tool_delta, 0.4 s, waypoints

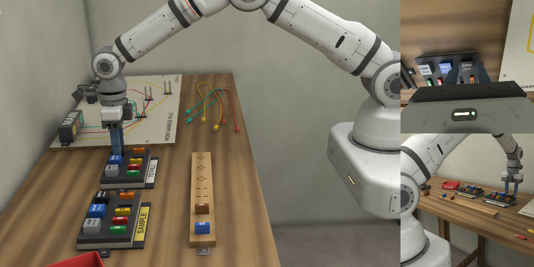R -234 503 1069, -1 100 0, -1 0 100, 42. Camera 558, -2 41 91, 100 4 0

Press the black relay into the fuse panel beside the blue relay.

R480491431500500500500
